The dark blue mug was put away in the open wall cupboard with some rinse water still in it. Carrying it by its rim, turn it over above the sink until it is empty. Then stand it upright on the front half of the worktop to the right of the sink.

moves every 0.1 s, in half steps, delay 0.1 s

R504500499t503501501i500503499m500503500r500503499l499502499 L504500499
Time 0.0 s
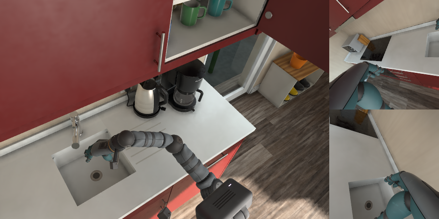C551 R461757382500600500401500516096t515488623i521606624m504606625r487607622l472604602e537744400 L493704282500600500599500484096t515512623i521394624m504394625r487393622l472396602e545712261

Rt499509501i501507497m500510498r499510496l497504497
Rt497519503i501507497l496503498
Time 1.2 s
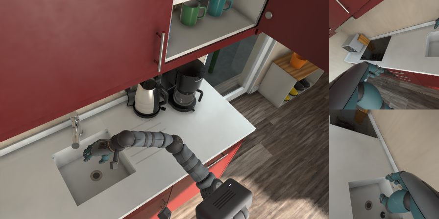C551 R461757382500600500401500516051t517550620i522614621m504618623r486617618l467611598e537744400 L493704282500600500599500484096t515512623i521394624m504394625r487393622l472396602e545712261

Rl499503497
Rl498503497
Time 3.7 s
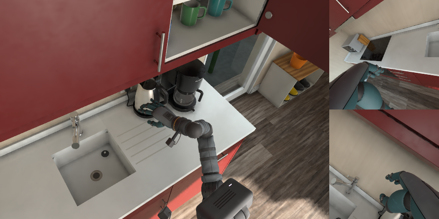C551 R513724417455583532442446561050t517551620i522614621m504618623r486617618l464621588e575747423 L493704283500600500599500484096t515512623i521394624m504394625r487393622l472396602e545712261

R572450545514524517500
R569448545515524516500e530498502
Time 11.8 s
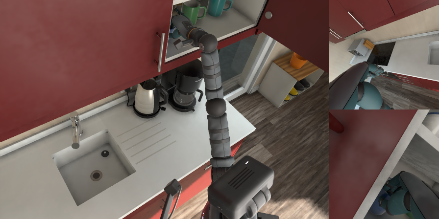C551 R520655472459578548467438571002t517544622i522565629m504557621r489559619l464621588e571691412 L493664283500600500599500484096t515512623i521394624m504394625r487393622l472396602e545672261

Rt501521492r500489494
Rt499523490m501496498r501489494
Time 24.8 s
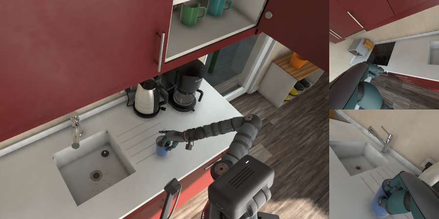C551 R535805430475596485411483542000t519542623i520565629m505551619r488547615l464621588e620723417 L493664283500600500599500484096t515512623i521394624m504394625r487393622l472396602e545672261

R501498499501500499500
hold
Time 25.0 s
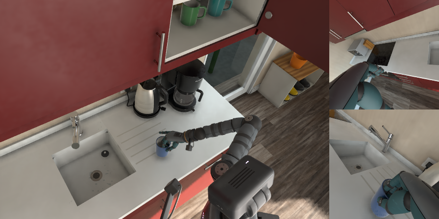C551 R536806430475596485411483542000t519542623i520565629m505551619r488547615l464621588e620723418 L493664283500600500599500484096t515512623i521394624m504394625r487393622l472396602e545672262

hold
hold
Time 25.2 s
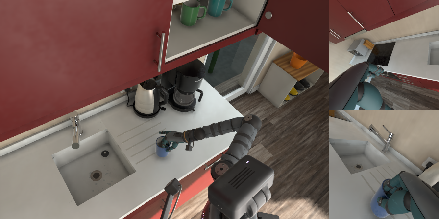C551 R536806430476596485411484542000t519542623i520565629m505551619r488547615l464621588e620723418 L493664283500600500599500484096t515512623i521394624m504394625r487393622l472396602e545672262

hold
hold
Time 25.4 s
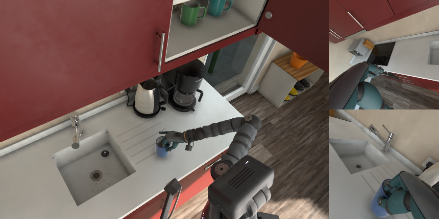C551 R535806430476596485411484542000t519542623i520565629m505551619r488547615l464621588e620723418 L493664283500600500599500484096t515512623i521394624m504394625r487393622l472396602e545672262

hold
hold
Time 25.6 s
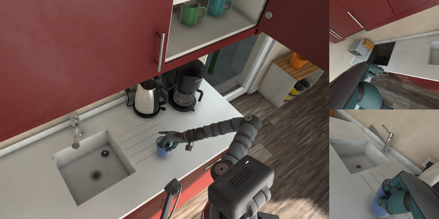C551 R536806430476596485411484542000t519542623i520565629m505551619r488547615l464621588e620723418 L493664283500600500599500484096t515512623i521394624m504394625r487393622l472396602e545672262

R503504497504500502500
R503512494506500503500
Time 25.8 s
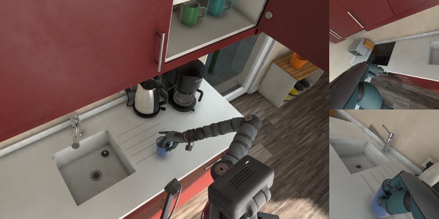C551 R536806430476596485411484542000t519542623i520565629m505551619r488547615l464621588e620723418 L493664283500600500599500484096t515512623i521394624m504394625r487393622l472396602e545672262

R504516493505500506500
R507516493505500506500
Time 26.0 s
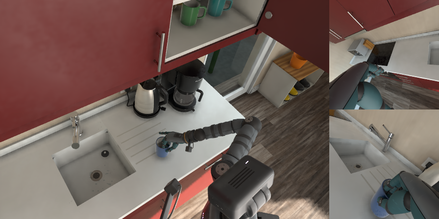C551 R536808430475596487411482542000t519542623i520565629m505551619r488547615l464621588e622727417 L493664283500600500599500484096t515512623i521394624m504394625r487393622l472396602e545672262

R506512495506500503500
R503510494506500503500e513532491
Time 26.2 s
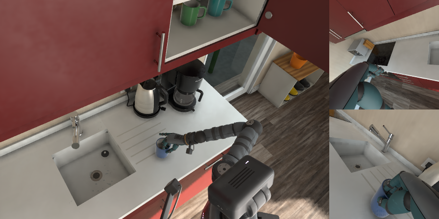C551 R536810429473596488411480542000t519542623i520565629m505551619r488547615l464621588e624731416 L493664283500600500599500484096t515512623i521394624m504394625r487393622l472396602e545672262

R503506494e512528492 Le500500494
R502502496
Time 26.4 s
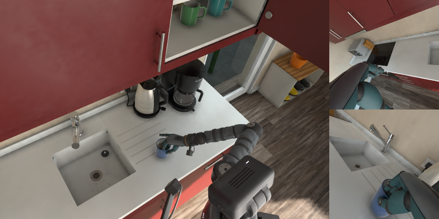C551 R536812429471595490412478541000t519542623i520565629m505551619r488547615l464621588e626736414 L493664283500600500599500484096t515512623i521394624m504394625r487393622l472396602e545672262

R503502497
hold
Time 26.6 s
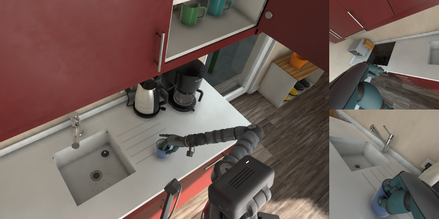C551 R536812429471595491412478541000t519542623i520565629m505551619r488547615l464621588e627736414 L493664283500600500599500484096t515512623i521394624m504394625r487393622l472396602e545672261

hold
Rt498486501i500510501m500508502r499509504
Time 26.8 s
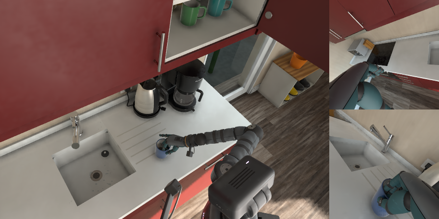C551 R536812429471595491412477541000t519542623i520565629m505551619r488547615l464621588e626736414 L493664283500600500599500484096t515512623i521394624m504394625r487393622l472396602e545672261

Rt498489499i500506500m500509503r500511505
Rt497490499i500506500m500511504r501512505
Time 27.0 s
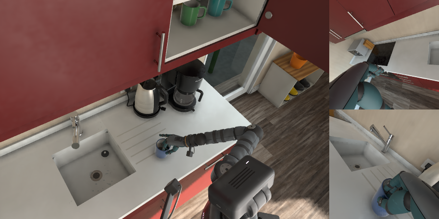C551 R536812429472595491412478541008t517539623i520568629m505555620r488551617l464621588e627736414 L493664283500600500599500484096t515512623i521394624m504394625r487393622l472396602e545672261

R502500496t498490501i500506500m500511504r502512504
Rt499495502i501506500m500507502r500510502
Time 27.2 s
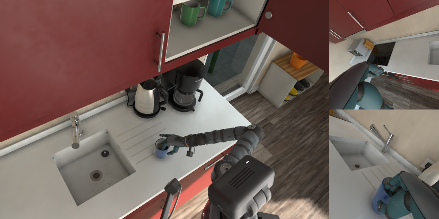C551 R536812429472595491412478541017t516533623i520571629m505560622r488557619l464621588e627736414 L493664283500600500599500484096t515512623i521394624m504394625r487393622l472396602e545672261

Rt500499502i501506500r498507501
Ri501506500
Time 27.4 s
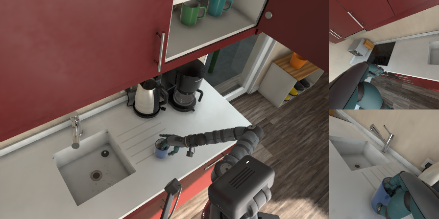C551 R536812429472595491412478541029t515527624i520576629m505567624r489566622l464621588e627736414 L493664283500600500599500484096t515512623i521394624m504394625r487393622l472396602e545672261

Ri501506499r499501499
Ri500506499m500499500r500500499
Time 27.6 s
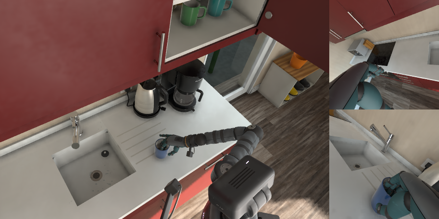C551 R536812429472595491412478541029t516529625i520578629m505567624r487567622l464621588e627736414 L493664283500600500599500484096t515512623i521394624m504394625r487393622l472396602e545672261

Ri500501500
Ri500499499
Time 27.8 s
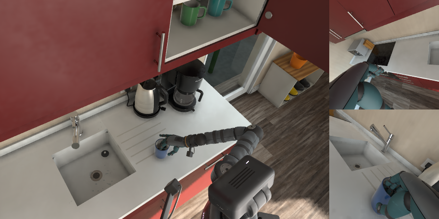C551 R536812429472595491412478541030t516529625i521582628m505567624r487567621l464621588e627736414 L493664283500600500599500484096t515512623i521394624m504394625r487393622l472396602e545672261

Ri500502499m499500501r500500501
R503498497t499486500i500499498m499512501r500511501l504484513
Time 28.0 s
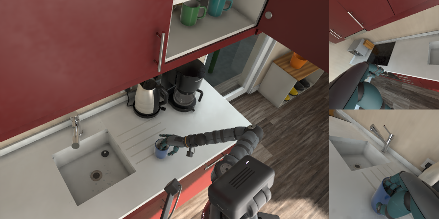C551 R536812429472595491412478541029t516529625i521582628m505566624r487567621l464621588e627736414 L493664283500600500599500484096t515512623i521394624m504394625r487393622l472396602e545672261

R504488496t499481500i500502498m500515501r500516501l509465521
R506474495t500478499i500506498m500516500r501514501l507477515
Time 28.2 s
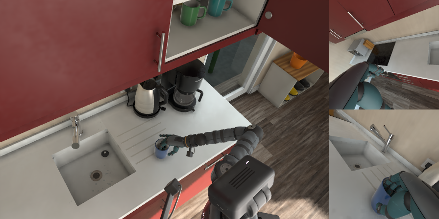C551 R536812429472595491412478541040t515522625i521582627m504573625r487574622l466612597e627735414 L493664283500600500599500484096t515512623i521394624m504394625r487393622l472396602e545672261

R506458492500500503500t500480499i500513499m500517500r500518500l504492505
R505446487t500481500i500515500m500520500r500518500l501506498
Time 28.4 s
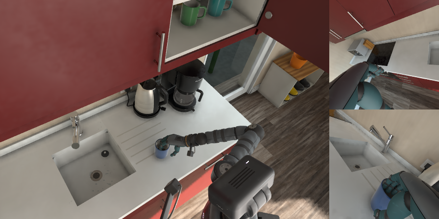C551 R537809428471595491412478541061t515509625i521586625m504583625r488584622l471594607e628732413 L493664283500600500599500484096t515512623i521394624m504394625r487393622l472396602e545672261

R502436476498500507500t500484499i500513500m500520500r500520499l500509495
R503430465497500511500t500489498i500508499
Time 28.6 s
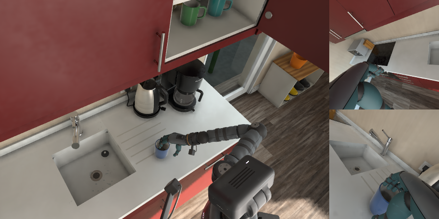C551 R537804427470595491412477541080t515499625i521595626m504593626r487594622l472597606e628729412 L493664283500600500599500484096t515512623i521394624m504394625r487393622l472396602e545672261

R507430461497498514500i500506498m500506499l500505497
R508436459498498516500i500504499m500502500
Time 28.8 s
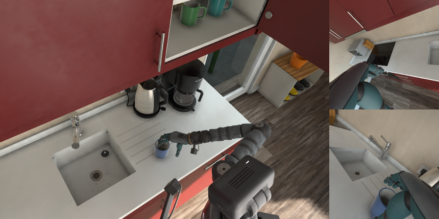C551 R537794423466593489413473541096t515490623i521602625m504605626r488606622l472601604e632722407 L493664283500600500599500484096t515512623i521394624m504394625r487393622l472396602e545672261

R507446463497498514500m500501500r500501500
R507456469497498511500
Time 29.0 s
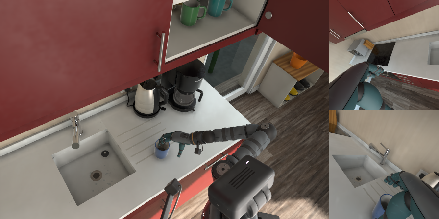C551 R538789420462592489414469541096t515488623i521605624m504606625r488606622l472602604e634721405 L493664283500600500599500484096t515512623i521394624m504394625r487393622l472396602e545672261

R506470478498498510500
R505480485498500507500
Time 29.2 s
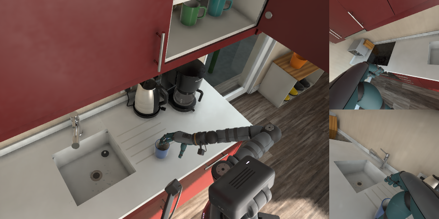C551 R538783416457589487416465541096t515488623i521606624m504606625r488607622l472602603e637718401 L493664283500600500599500484096t515512623i521394624m504394625r487393622l472396602e544672261

R502488490 L503500497
hold
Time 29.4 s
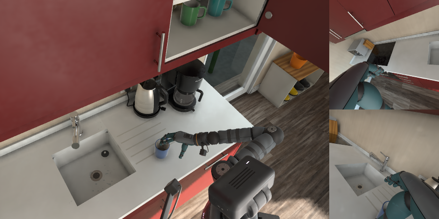C551 R538782415455588487416464541096t515488623i521606624m504606625r488607622l472602603e637717400 L493664283500600500599500484096t515512623i521394624m504394625r487393622l472396602e544672261

R503500497
hold
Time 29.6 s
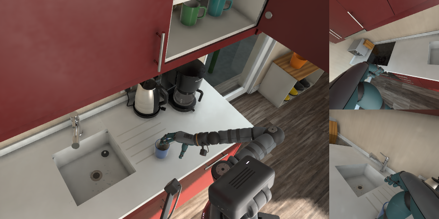C551 R538781414455588487416464541096t515488623i521606624m504606625r488607622l472603603e637717400 L493664283500600500599500484096t515512623i521394624m504394625r487393622l472396602e544672261

hold
hold
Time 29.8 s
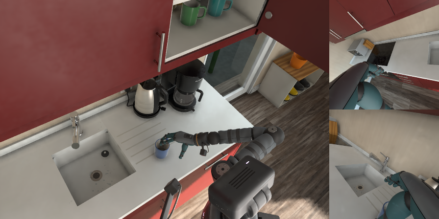C551 R538781414455588487416464541096t515488623i521606624m504606625r488607622l472603603e637717399 L493664283500600500599500484096t515512623i521394624m504394625r487393622l472396602e544672261

hold
hold
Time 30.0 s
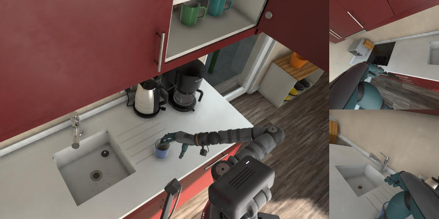C551 R539781414455588487416464541096t515488623i521606624m504606625r488607622l472603603e637717399 L493664283500600500599500484096t515512623i521394624m504394625r487393622l472396602e545672261

hold
hold
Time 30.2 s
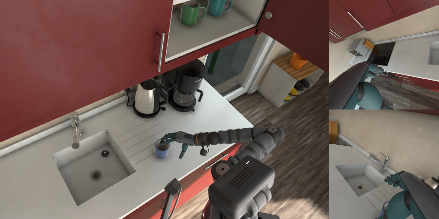C551 R539781414455588487416464541096t515488623i521606624m504606625r488607622l472603603e637717399 L493664283500600500599500484096t515512623i521394624m504394625r487393622l472396602e545672261

hold
hold
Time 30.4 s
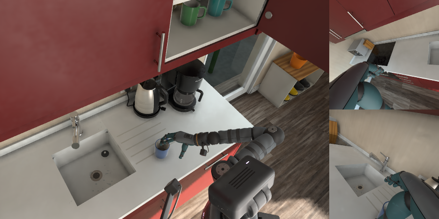C551 R539781414455588487416464541096t515488623i521606624m504606625r488607622l472603603e637717399 L493664283500600500599500484096t515512623i521394624m504394625r487393622l472396602e545672261

hold
hold
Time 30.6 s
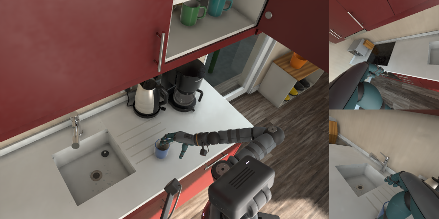C551 R539781414455588487416464541096t515488623i521606624m504606625r488607622l472603603e637717399 L493664283500600500599500484096t515512623i521394624m504394625r487393622l472396602e545672261

hold
hold
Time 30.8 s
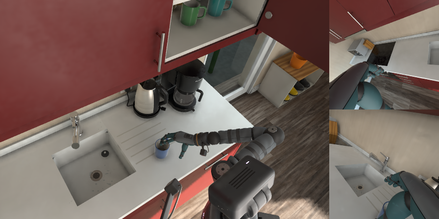C551 R539781414455588487416464541096t515488623i521606624m504606625r488607622l472603603e637717399 L493664283500600500599500484096t515512623i521394624m504394625r487393622l472396602e545672261

hold
hold
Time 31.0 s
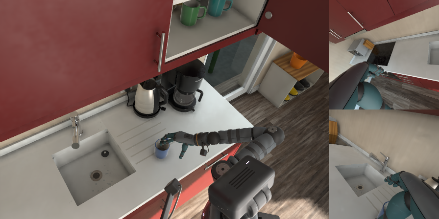C551 R539781414455588487416464541096t515488623i521606624m504606625r488607622l472603603e637717399 L493664283500600500599500484096t515512623i521394624m504394625r487393622l472396602e545672261

done
